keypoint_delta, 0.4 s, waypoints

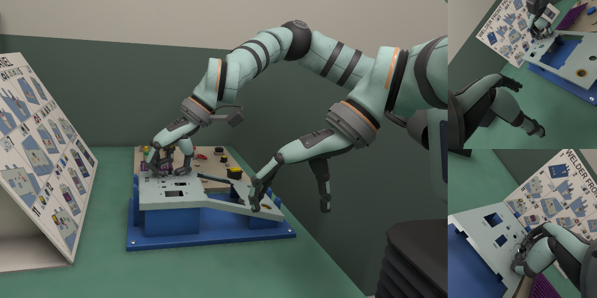R -86 235 567, 0 100 1, -93 1 -37, 8, tips 15 24 90, 16 52 91, 5 38 53. L 104 197 408, -4 100 0, 100 4 6, 81, tips 13 10 103, 17 -88 105, 3 -88 105. Base. Camera 294, 2 29 96, 100 -7 0

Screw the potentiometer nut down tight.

R499501499482499520514499478t500500500i500503501m500500500 L499500500t500501500i500500500m500500500 B500500500
